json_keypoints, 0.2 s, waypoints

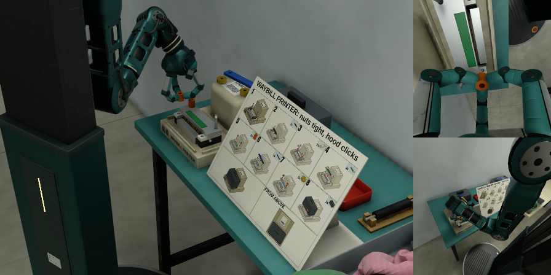R 331 -15 133, 0 -1 -100, -45 89 -1, 15, tips 0 -16 135, 14 8 135, -13 8 135. Base. Camera -843 -955 994, 68 49 -55, 59 -81 0
{"arm": {"points": [331.8, -13.8, 252.5, 339.1, -30.9, 132.7, 323.6, 0.1, 132.4], "thumb": [0.0, -15.8, 134.8], "index": [13.6, 7.8, 135.1], "middle": [-13.4, 7.7, 135.3]}, "base": [0.0, 0.0, 0.000]}

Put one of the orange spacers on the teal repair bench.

{"arm": {"points": [336.8, 62.6, 192.5, 342.7, 54.5, 72.5, 330.8, 70.6, 72.5], "thumb": [0.0, -12.2, 132.9], "index": [7.2, 4.0, 131.1], "middle": [-6.8, 3.7, 131.2]}, "base": [1.0, 0.0, 0.001]}
